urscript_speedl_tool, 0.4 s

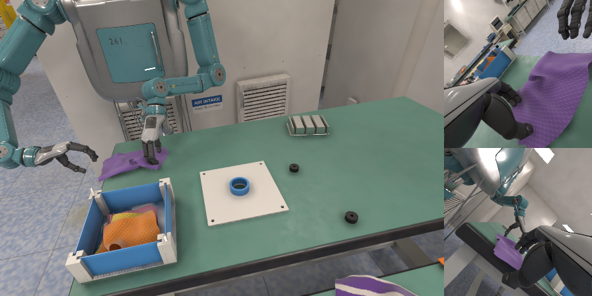R -492 481 645, 64 77 10, 76 -64 12, 55, tips 15 12 124, 21 82 126, 4 82 125. L -267 487 676, 0 100 1, 7 -1 100, 50, tips 15 -15 124, 21 -79 125, 4 -79 125. Base. Camera 503, -5 57 82, 100 8 0

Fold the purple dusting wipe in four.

speedl(in_tool([0.000, 0.000, 0.000, 0.00, 0.00, 0.00]), a=5) # right
rq_move(109) # right
set_thumb([0.000, 0.000, 0.000]) # right
set_index([0.000, 0.000, 0.000]) # right
set_middle([0.000, 0.000, 0.000]) # right
speedl(in_tool([-0.015, 0.011, 0.006, 0.01, 0.01, -0.24]), a=5) # left
rq_move(123) # left
set_thumb([0.000, 0.000, 0.000]) # left
set_index([0.000, 0.000, 0.000]) # left
set_middle([0.000, 0.000, 0.000]) # left
set_base([0.000, 0.000, 0.000])
